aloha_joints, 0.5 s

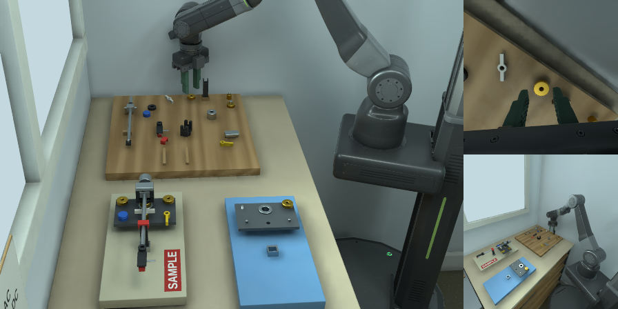R joints -3 49 71 0 61 34, 641 -30 68, -1 0 -100, -50 -87 0, 34. Torso joints 462. Base. Camera 162 1512 888, 18 -81 -55, -97 -24 4
[-0.060, 0.848, 1.241, -0.001, 1.056, 0.586, 0.31, 0.462, 0.000, 0.000, 0.000]

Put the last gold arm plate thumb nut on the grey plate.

[-0.061, 0.873, 1.255, -0.003, 1.014, 0.588, 0.31, 0.462, 0.000, 0.000, 0.000]
